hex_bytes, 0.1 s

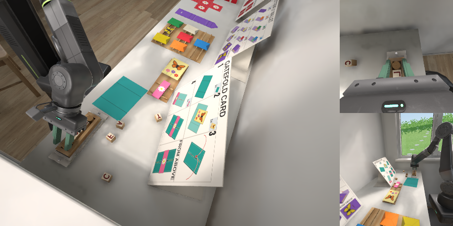R -259 559 196, -24 84 -49, -90 0 43, 32. Base. Camera 622, 13 85 51, 99 -15 0

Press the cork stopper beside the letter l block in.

800800800800800800DD4800800800
